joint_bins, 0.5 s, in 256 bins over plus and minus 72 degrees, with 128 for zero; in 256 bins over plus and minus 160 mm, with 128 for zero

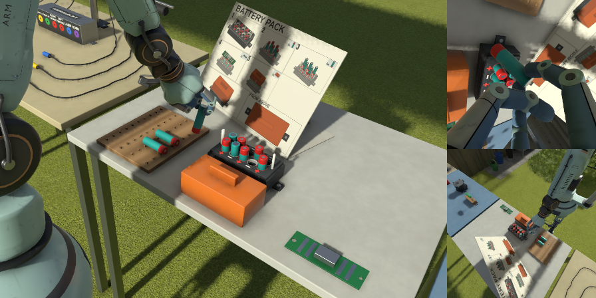R joints -1 8 137 28 -9 -18, 444 -12 145, 56 -6 -83, 81 -16 56, 24, tips 0 28 102, 15 4 144, -15 5 145. Torso joints 271. Base. Camera -210 -535 662, 66 45 -60, 60 -80 6

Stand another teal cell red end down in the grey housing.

129 144 125 174 74 131 16 128 128 128 128 128 128 128 128 128 128 128 128 128
